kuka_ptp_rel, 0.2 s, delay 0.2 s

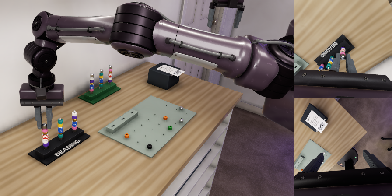R joints 139 23 -136 77 -80 47 155, 555 -229 1209, 0 0 -100, -43 -90 0, 110. L joints 110 54 -136 54 -72 27 -118, 529 549 992, 0 0 -100, 48 88 0, 15. Torso joints 786. Base. Camera -205 831 1509, 65 -59 -47, -62 -77 11

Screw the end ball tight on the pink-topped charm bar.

L: PTP_REL {A1 0.98, A2 -0.41, A3 -2.26, A4 0.64, A5 1.24, A6 1.18, A7 -10.97}
L: GRIP(8.9)
